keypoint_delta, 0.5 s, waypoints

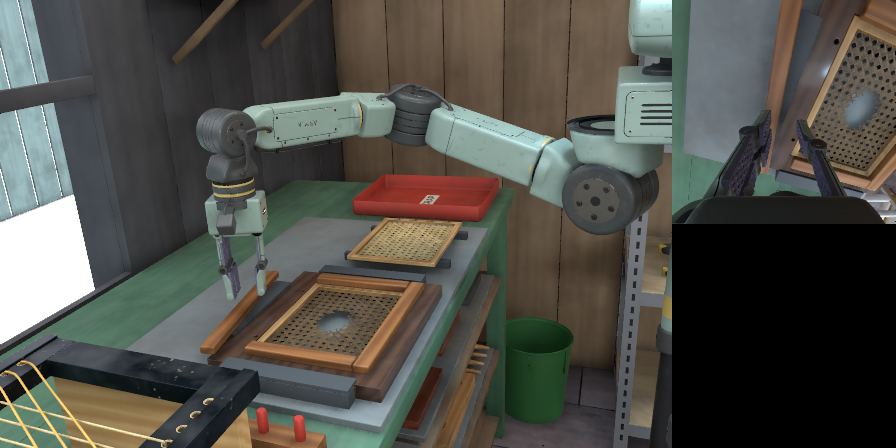R -175 406 921, 0 100 0, 100 0 -7, 32. Base. Camera 505, -2 32 95, 100 8 0

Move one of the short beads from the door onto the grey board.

R544495431510500467494499532 B500500500
